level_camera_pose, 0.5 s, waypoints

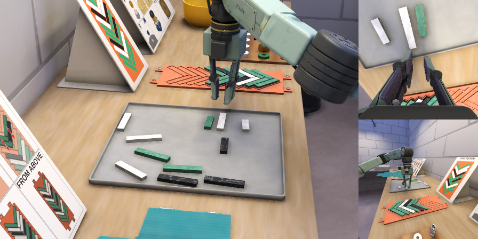R 102 533 1160, 0 100 1, -92 0 38, 21. Base. Camera 586, 0 46 89, 100 -1 0
R526633540500600501408500538021 B500500500

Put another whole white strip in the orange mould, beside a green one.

R526636533500600500401500515021
